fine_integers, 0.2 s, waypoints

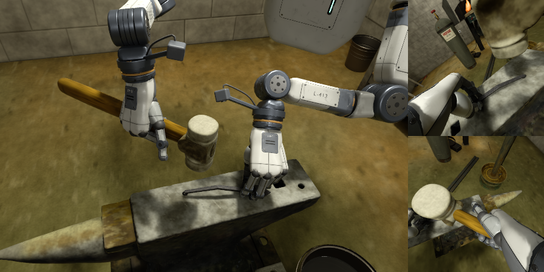R 498 -144 104, -42 34 -84, 90 0 -44, 0, tips 64 97 78, 21 32 76, 5 29 63, -11 29 57, -27 33 62. L 473 34 17, 19 -7 -98, -84 -53 -13, 4, tips 15 -36 124, 23 -55 125, 6 -55 124, -10 -42 56, -22 -42 51. Camera 850 93 539, -64 -29 -71, -47 88 6
49810,-14352,10362,-18991,-17469,1091,0,6367,9682,7832,2115,3210,7642,502,2944,6339,-1143,2907,5661,-2694,3293,6178,47277,3419,1678,-26997,15087,-3115,417,1470,-3611,12391,2340,-5526,12519,550,-5531,12436,-1017,-4175,5587,-2170,-4171,5088

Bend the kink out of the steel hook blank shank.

49861,-14486,11038,-18804,-17495,695,0,6448,9587,7931,2165,3072,6618,558,3346,5721,-1164,3240,5146,-2714,3367,5873,47230,3427,1686,-26991,15084,-3127,0,1703,-5510,11659,2193,-4522,12142,600,-4641,12094,-1040,-4197,5576,-2126,-4171,5070
